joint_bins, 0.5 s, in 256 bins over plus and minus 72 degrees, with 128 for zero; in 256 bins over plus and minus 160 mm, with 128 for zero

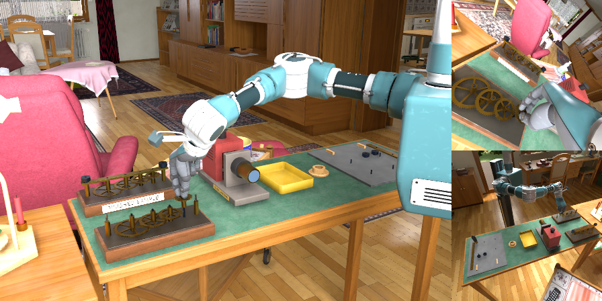R joints 96 9 -101 87 63 -96 116, 583 53 103, 0 1 -100, 80 -60 0, 2, tips 16 38 124, 24 53 126, 6 56 125, -10 43 56, -22 42 51. Torso joints 599. Base. Camera 62 881 553, 41 -85 -34, -90 -44 -1

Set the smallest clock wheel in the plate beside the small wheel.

126 128 127 128 126 129 129 0 128 128 128 128 128 128 128 128 128 128 128 128 128 128 128 128 128 128 128
